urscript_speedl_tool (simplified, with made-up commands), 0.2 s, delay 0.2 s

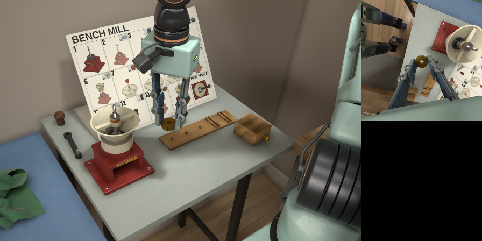R -3 468 603, 1 100 0, -93 0 36, 32. Base. Camera 679, 3 62 79, 100 -5 0

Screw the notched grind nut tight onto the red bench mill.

speedl(in_tool([-0.046, 0.206, -0.048, 0.00, 0.02, -1.28]), a=5)
rq_move(213)
set_base([0.000, 0.000, 0.00])
